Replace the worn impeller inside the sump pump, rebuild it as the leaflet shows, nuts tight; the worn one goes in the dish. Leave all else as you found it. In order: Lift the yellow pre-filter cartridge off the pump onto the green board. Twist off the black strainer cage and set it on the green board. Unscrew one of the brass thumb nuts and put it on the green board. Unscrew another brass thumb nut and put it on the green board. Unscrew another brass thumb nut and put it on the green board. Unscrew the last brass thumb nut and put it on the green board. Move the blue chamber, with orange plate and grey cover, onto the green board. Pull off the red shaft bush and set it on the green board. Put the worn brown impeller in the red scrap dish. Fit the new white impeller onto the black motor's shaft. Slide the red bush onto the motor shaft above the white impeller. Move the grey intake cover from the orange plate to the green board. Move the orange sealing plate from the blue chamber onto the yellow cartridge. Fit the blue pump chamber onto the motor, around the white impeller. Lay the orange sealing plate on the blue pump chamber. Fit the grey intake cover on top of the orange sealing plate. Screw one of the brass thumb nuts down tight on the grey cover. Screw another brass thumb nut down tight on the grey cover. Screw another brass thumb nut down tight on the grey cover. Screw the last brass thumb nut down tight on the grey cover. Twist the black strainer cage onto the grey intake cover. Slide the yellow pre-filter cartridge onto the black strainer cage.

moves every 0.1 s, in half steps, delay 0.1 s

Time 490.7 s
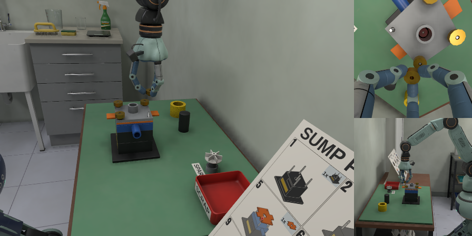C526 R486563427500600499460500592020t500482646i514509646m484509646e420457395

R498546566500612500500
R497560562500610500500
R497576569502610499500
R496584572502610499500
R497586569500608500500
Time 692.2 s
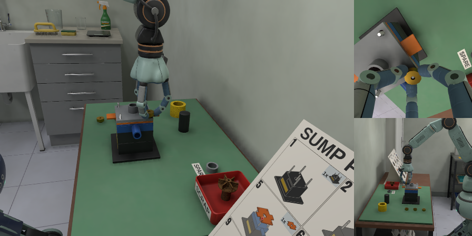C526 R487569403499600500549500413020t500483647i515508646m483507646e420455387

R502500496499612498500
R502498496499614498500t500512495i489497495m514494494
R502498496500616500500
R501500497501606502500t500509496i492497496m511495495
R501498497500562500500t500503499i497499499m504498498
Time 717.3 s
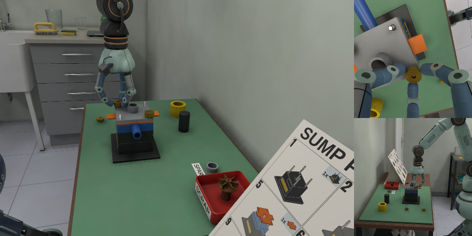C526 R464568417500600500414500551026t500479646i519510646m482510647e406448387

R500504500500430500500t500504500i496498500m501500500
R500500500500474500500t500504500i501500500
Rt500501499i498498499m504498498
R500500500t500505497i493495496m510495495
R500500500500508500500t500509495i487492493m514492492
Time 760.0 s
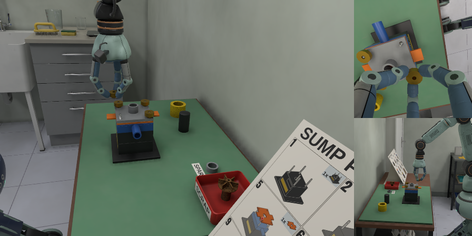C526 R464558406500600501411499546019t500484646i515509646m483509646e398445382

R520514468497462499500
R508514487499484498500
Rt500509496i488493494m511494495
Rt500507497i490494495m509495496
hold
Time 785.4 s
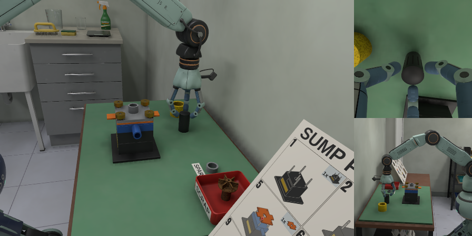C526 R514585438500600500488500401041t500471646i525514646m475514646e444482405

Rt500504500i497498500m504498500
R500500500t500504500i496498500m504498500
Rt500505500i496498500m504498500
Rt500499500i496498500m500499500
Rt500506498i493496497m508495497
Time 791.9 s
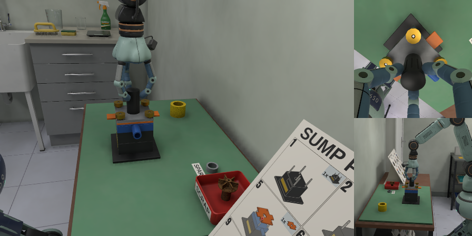C526 R475559410500600500549500413034t500475646i522512646m480513646e407449385

Ri505504501m493503501
Rt500496501m495502501
hold
hold
hold
R500488500
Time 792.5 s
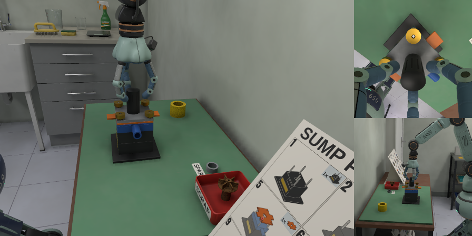C526 R475559410500600500550500413048t500468647i528516646m473516647e408449385

R500474500
R500460500
R501454502t500494500i505503500m495503500
R510458520t500493500i506504500m494504500
R523472540t500495500i505503500m495503500
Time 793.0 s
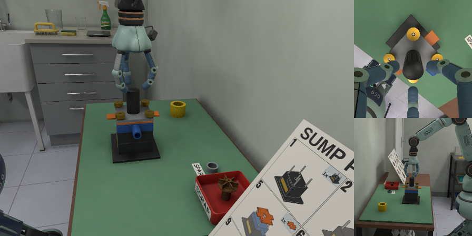C526 R475552410500600500550500413050t500467647i528516646m472516647e404447384

R541500567t500491500i508505500m491505500
R553522589i507504500m493504500
R558542596
R554554594
R553564592
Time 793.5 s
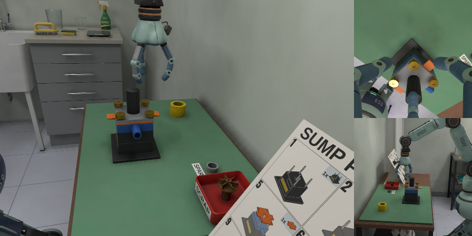C526 R486553429500600499549499413073t500455647i538522647m462522647e416454393

R553570589
R552572588
R551570586
R551570586
R548568581
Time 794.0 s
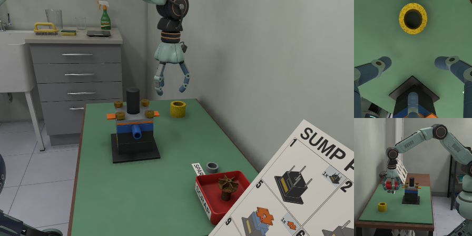C526 R502572456500600499549499413075t500455647i539523646m461523647e437479413

R539554563
R527538545
R514518522
hold
hold
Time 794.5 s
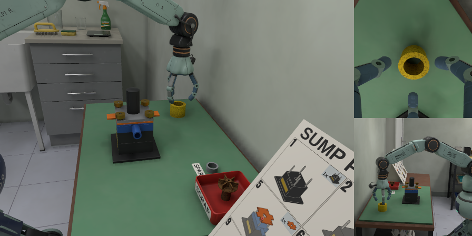C526 R509583468500600499549500413075t500455647i539523646m461523647e443492421

R500500500
R500504500t500501500i499499500m501499500
R502522499t500505499i495497499m506497499
R503542498t500505500i496498500m504498500
R502544499t500505500i496498500m504498500
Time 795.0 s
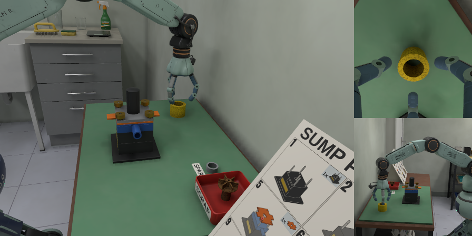C526 R509586468500600500549500413069t500458646i537521646m464521646e444494421

R500534500t500504501i496498501m504498501
R500520500t500504500i496498500m504497500
Rt500505500i496497500m504497500
Rt500505500i496497500m504497500
Rt500505500i496497500m504498500
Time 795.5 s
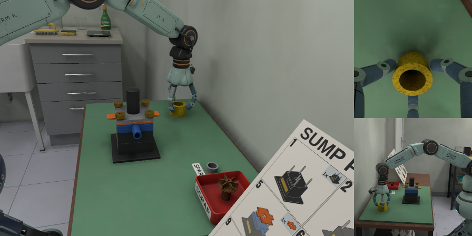C526 R509592468500600500549500413058t500464647i532519646m468518647e445496422

Rt500505500i496498500m504498500
Rt500502499m503498499
Rt500506498i492495497m509495497
Rt500510496i487492495m514491495
Rt500511497i486492495m514491495
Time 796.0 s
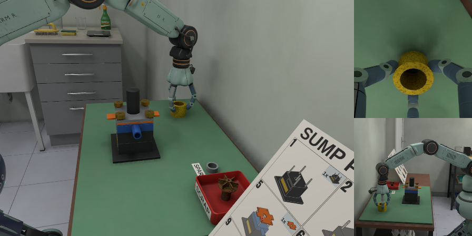C526 R509592468500600500549500413051t500467646i529517646m471517646e444496422

R500494500
R498486497t500511497
R492468488
R485452474
R472436454
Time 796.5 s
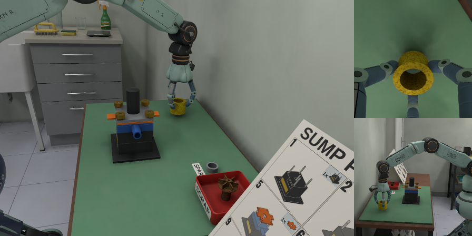C526 R508586465500600500550500413050t500467646i529517646m471516646e442490419

R462426434
R457426426
R453426421
R453428421
R453428421
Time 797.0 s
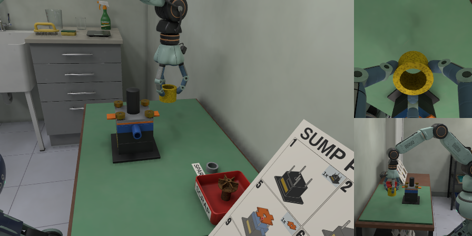C526 R496566446501600501550500413050t500467646i529517646m471516646e429466404

R452428419
R452428419
R452430419
R452432419
R453442421
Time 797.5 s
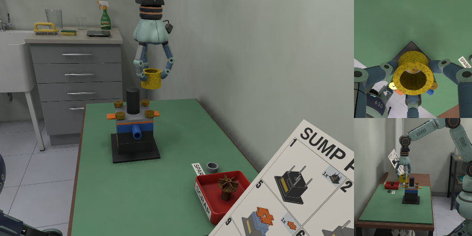C526 R483547423501600500549500413050t500467646i529517646m471516646e411451389

R455454424
R466482441
R479508461
R491516482
R497512495
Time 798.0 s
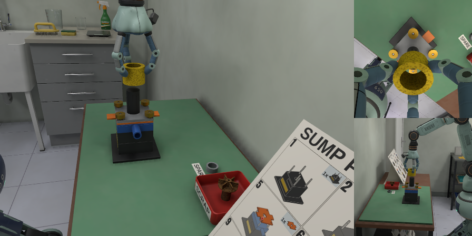C526 R475543410500600500549500413050t500467646i529517646m471516646e401446383

hold
Ri487491495m514492495
hold
hold
R500506500
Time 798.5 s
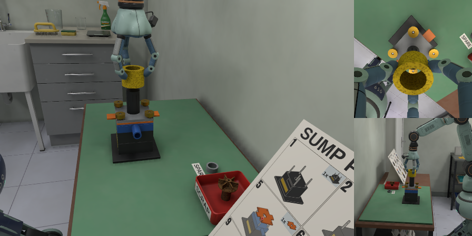C526 R475544410500600500549500413050t500467646i529516646m471517646e401446383

R499512498
R499514498
R499514498
R500514500
R500512500
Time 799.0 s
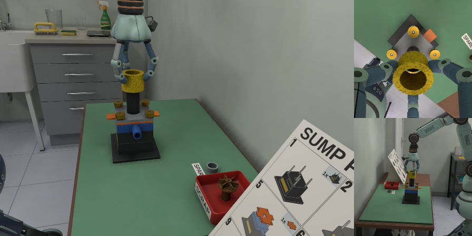C526 R475548409500600500549500413050t500467646i529516646m471517646e402446383

R500506500
hold
hold
R500520500
R500542500
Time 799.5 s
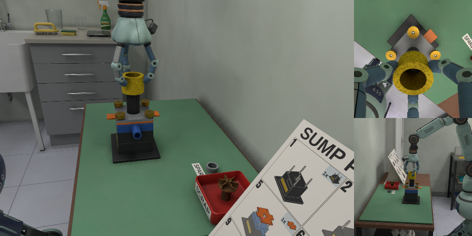C526 R475550409500600500549500413050t500467646i529516646m471517646e403447384

R502554499
R502556499
R500548500
R500536500
R500522500
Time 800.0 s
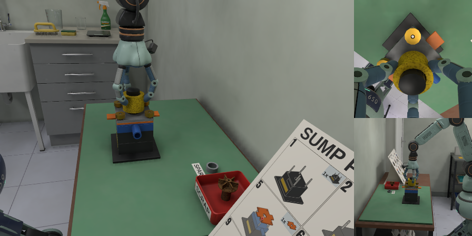C526 R475562409500600500550500413050t500467646i529516646m472517646e409449386

hold
R500502500
hold
Rt500508498i490494497m510493497
Rt500503499i497498499m503498499
Rt500499500i501500500m499501500
Rt500497500i503501500m497502500
Rt500495500i504502500m496502500
Rt500489500i509505500m491505500
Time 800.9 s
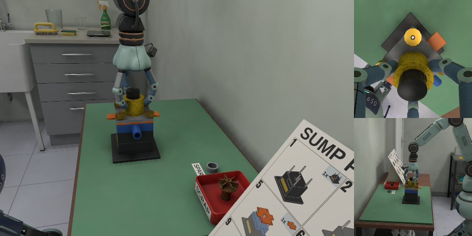C526 R475564409500600500550500413055t500465646i531517646m469518646e410450386

R500498500t500492500i506504500m493504500
hold
hold
hold
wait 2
R500482500
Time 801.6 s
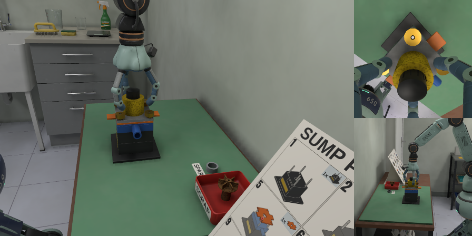C526 R475564409500600500550500413072t500456646i538521646m462522646e410450386

R500464500
R500448500
R497436499t500494500i505504500m495503500
R482438495
R465448490t500495500i505503500
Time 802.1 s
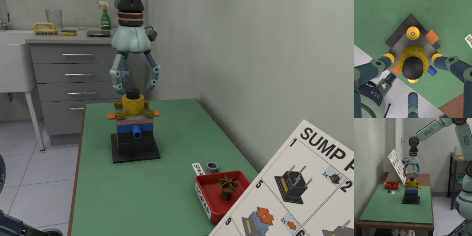C526 R474550409500600500550500413079t500452646i541524646m459524646e402446383

R443452482t500493500i507504500m493504500
R425452477t500495500i505503500m495503500
R419456474t500493500i507504500m493504500
R423462476
R440472482
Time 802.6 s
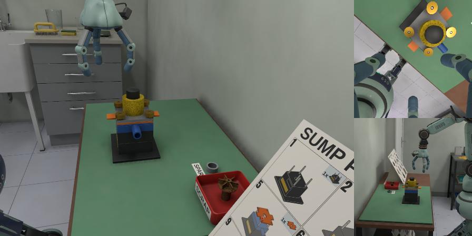C526 R457539403501600500549500413096t500444646i548528646m452528646e384442377

R460482486
R481492493
R494498499
hold
hold
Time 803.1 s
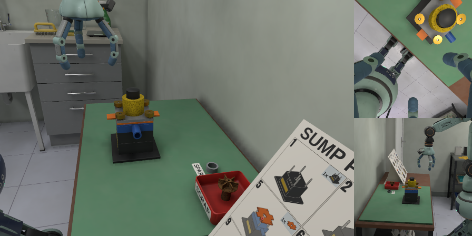C526 R450536401500600500549500413100t500442646i550529646m450529646e374441373

hold
hold
hold
hold
hold
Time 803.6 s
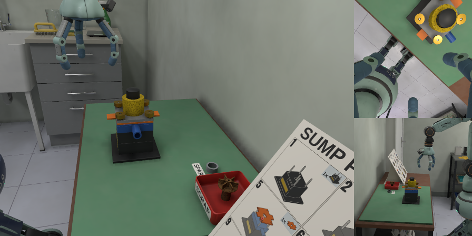C526 R450536401500600500549500413100t500442646i550529646m450529646e374441373

hold
hold
hold
hold
hold
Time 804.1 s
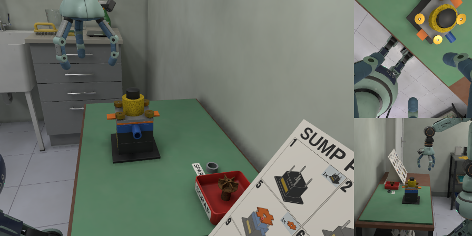C526 R450536401500600500549500413100t500442646i550529646m450529646e374441373

done
